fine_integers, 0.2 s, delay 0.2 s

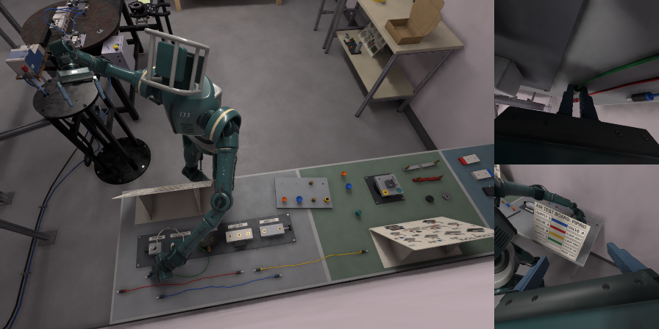R 330 -262 1361, 35 74 -58, 93 -19 32, 110. L 692 277 876, 60 -38 -70, 54 84 1, 12. Base. Camera 526 656 2099, -40 -27 -88, -59 81 3
33026,-26170,136108,-18244,-17556,-12297,11000,69167,27673,87563,6709,22685,-2694,1236,0,0,0

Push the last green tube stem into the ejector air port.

33055,-26151,136114,-18241,-17556,-12294,11000,69198,27669,88663,6718,22689,-2682,24,-7,28,6
